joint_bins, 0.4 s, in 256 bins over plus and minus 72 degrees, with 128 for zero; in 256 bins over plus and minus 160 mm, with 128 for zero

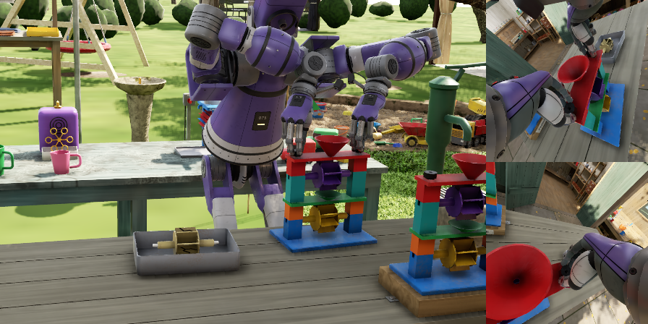R joints 149 20 -116 109 81 -90 127, 518 -76 252, 1 0 -100, 73 -68 1, 23, tips 14 25 124, 24 61 125, 6 64 126, -10 40 58. L joints 146 51 -115 116 89 -44 23, 509 102 252, 0 -1 -100, -73 69 -1, 23, tips 15 -25 124, 24 -65 125, 6 -63 125, -10 -40 59. Torso joints 384. Base. Camera 2097 -772 665, -91 32 -25, 32 95 4

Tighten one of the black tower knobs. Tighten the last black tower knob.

128 134 128 135 120 136 114 112 128 124 128 128 139 128 128 139 127 128 128 132 131 126 126 134 110 122 163 106 128 133 128 128 121 128 128 119 128 128 128 132 128 128 128 128
